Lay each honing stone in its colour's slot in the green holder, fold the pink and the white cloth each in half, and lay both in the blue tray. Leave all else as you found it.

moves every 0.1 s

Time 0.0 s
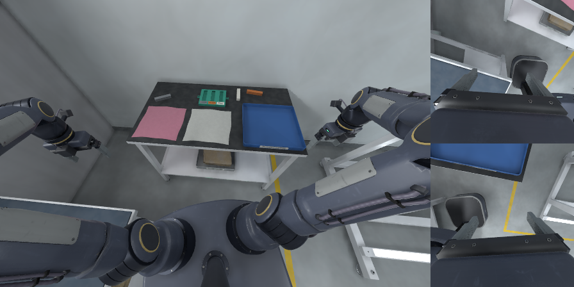C556 R612628333500600500599500517110e578536271 L382625315500600500599500517110e414537250

R500499499 L500499499
B501497504
B505490515
B511480529
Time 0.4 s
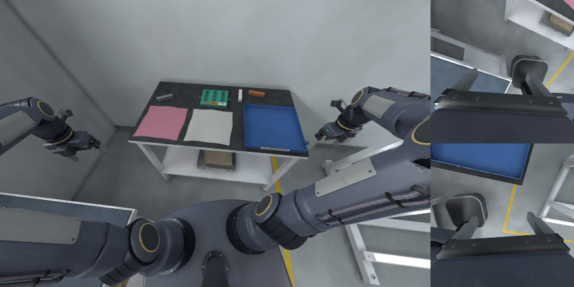C556 R613628333500600500599500517110e578536270 L382625316500600500599500517110e414537251

B516471542
B521462554
B524457563
B527453570
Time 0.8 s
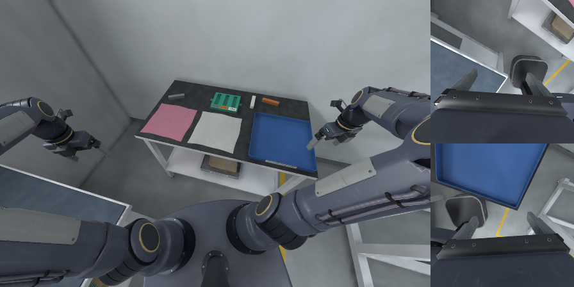C556 R612628333500600500599500517110e576536267 L382625316500600500599500517110e412537251

B528451573
B528451572
B527453571
B525457565
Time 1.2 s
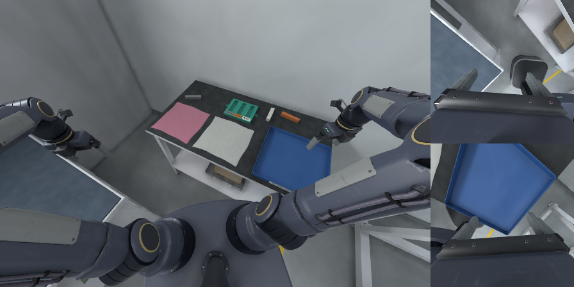C556 R612628333500600500599500517110e577536271 L382625316500600500599500517110e414537251

B520464554
B515471542
B510480529
L499500498 B505490514
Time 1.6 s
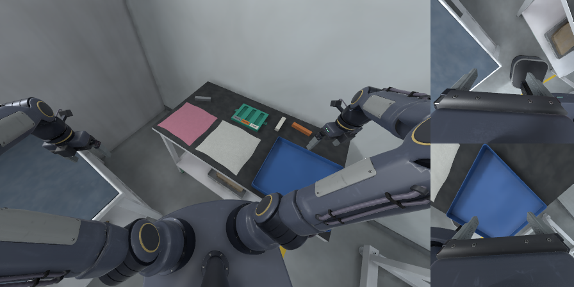C556 R612629332500600500598500517110e577536270 L382625315500600500599500517110e413537250

hold
hold
hold
hold
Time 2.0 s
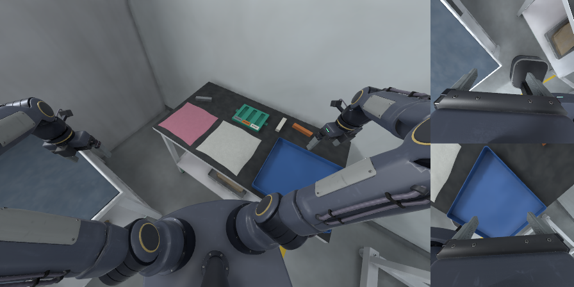C556 R612628333500600500599500517110e578536271 L382625315500600500599500517110e414537250

hold
hold
hold
R505507512503499500460
R512515526506498501460
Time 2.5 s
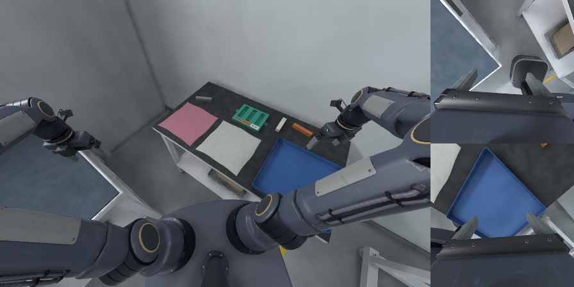C556 R613629333500600501598500517110e579537273 L382625316500600500599500517110e414537251

R517522538507497502460
R520526546509496502500
R521528550511496502460
R522528551511496502470
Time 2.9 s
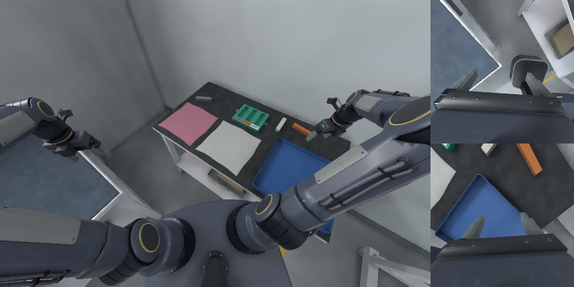C556 R621640354496599513597501523075e588545287 L382625315500600500599500517110e414537250

R522528551511496502500
R521528550511496502500
R521527550511496502500
R521527550511496502500
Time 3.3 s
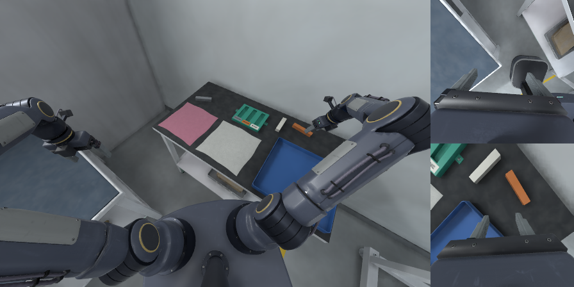C556 R630653376491596528596501529059e599560300 L382625315500600500599500517110e414537250

R519527548510496503500
R518527543509496503500
R512526530507497502500
R506522515505499500500
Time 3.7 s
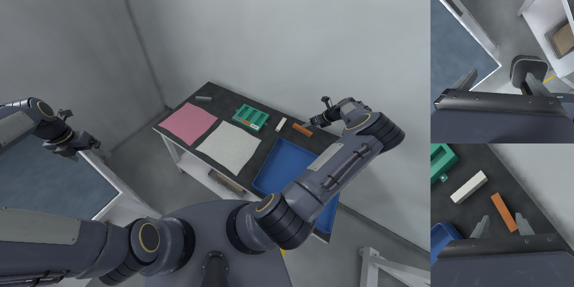C556 R637665393485591538594501535059e606580310 L382625315500600500599500517110e414537250

R502512506
R500502501
hold
R500499499
